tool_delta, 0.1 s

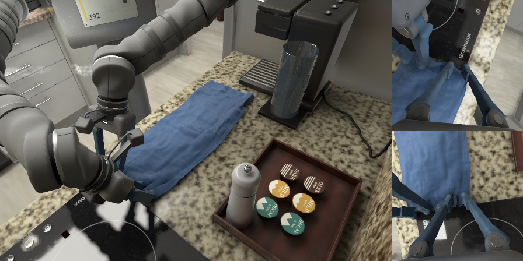R -144 502 293, 26 91 31, 78 0 -63, 22. L -233 501 353, -21 90 -37, -89 -2 46, 23. Camera 521, -3 72 69, 100 4 0

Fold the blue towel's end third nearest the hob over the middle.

R498498506501500500490 L499490507503500500491
